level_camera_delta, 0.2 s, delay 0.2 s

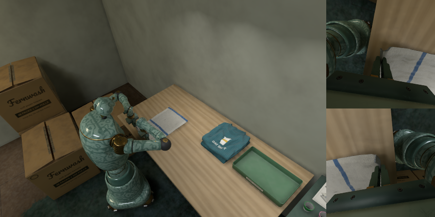R -335 1337 1104, 2 100 2, -79 3 -62, 5. L -467 1336 1276, 2 100 2, 79 -2 62, 5. Base. Camera 1428, -10 67 74, 99 14 0

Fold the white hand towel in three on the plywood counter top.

R513469509500500500501 L512468510500500500499 B500500500
